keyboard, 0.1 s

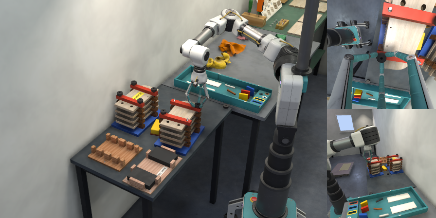R 177 1243 1828, 0 100 0, -68 0 73, 25, tips 0 -19 198, 16 9 199, -16 11 199. Base. Camera 1437, 0 57 82, 100 0 0

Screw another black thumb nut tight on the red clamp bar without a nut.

> e13 x15
